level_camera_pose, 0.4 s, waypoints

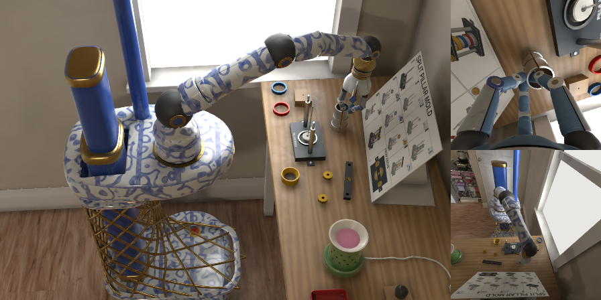R 383 1444 1436, -11 99 -3, -65 -4 75, 0, tips 0 -6 145, 6 5 146, -5 -2 144. Base. Camera 1537, -2 75 66, 100 2 0
R596861609489599497435496575000t500500500i500500500m500500500 B500500500

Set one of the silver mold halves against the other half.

Rt500499500i501501500m499500500
